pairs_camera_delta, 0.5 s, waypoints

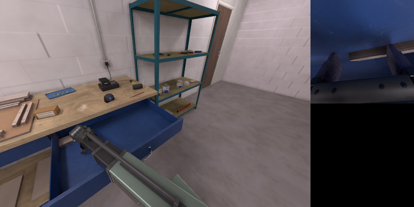R -489 226 725, -38 35 85, -83 27 -48, 93. Base. Camera 1338, 0 -85 -52

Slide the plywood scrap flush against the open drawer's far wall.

position x=-18 y=-2 z=+6 rotation rx=-2.2 ry=+16.1 rz=+14.6 grip=+1 | base forward=+0 left=+0 turn_left=-0.1
